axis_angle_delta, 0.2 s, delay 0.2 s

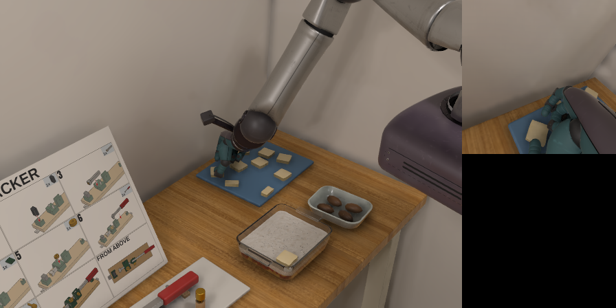R 617 121 25, 22 27 -94, 78 -63 0, 23, tips 17 21 106, 16 74 107, 6 43 74, -10 41 66, -21 39 60. Camera -406 953 935, 63 -54 -55, -64 -77 3

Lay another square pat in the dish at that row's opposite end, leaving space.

position: -0.1 0.0 -1.5; rotation: -0.02 0.04 1.00 3.7; gripper: 2.3; thumb: 0.0 0.0 0.0; index: 0.0 0.0 0.0; middle: 0.0 0.0 0.0; little: 0.0 0.0 0.0
